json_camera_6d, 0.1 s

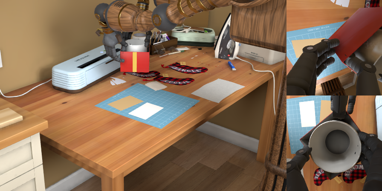R -32 -244 1864, -17 98 4, -83 -16 54, 98, tips 0 -58 145, 23 54 147, 0 58 146, -23 54 147. L -106 -171 1820, 25 74 63, 67 -60 44, 5, tips 0 18 144, 23 1 145, 0 -5 147, -23 -5 145. Camera 780, 2 -91 -41
{"right": {"position": [-0.032, -0.244, 1.864], "rotation": [-0.536, -0.061, -0.842, -0.827, -0.165, 0.538], "gripper": 0.098, "thumb": [0.000, -0.058, 0.145], "index": [0.023, 0.054, 0.147], "middle": [0.000, 0.058, 0.146], "ring": [-0.023, 0.054, 0.147]}, "left": {"position": [-0.106, -0.171, 1.820], "rotation": [-0.703, -0.307, 0.641, 0.665, -0.601, 0.443], "gripper": 0.005, "thumb": [0.000, 0.018, 0.144], "index": [0.023, 0.001, 0.145], "middle": [0.000, -0.005, 0.147], "ring": [-0.023, -0.005, 0.145]}}

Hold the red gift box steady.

{"right": {"position": [-0.032, -0.245, 1.863], "rotation": [-0.536, -0.061, -0.842, -0.827, -0.165, 0.538], "gripper": 0.083, "thumb": [0.000, -0.022, 0.143], "index": [0.023, 0.034, 0.147], "middle": [0.000, 0.036, 0.147], "ring": [-0.023, 0.033, 0.147]}, "left": {"position": [-0.105, -0.171, 1.820], "rotation": [-0.704, -0.307, 0.641, 0.665, -0.603, 0.441], "gripper": 0.000, "thumb": [0.000, 0.013, 0.143], "index": [0.023, 0.000, 0.145], "middle": [0.000, 0.003, 0.144], "ring": [-0.023, -0.005, 0.146]}}
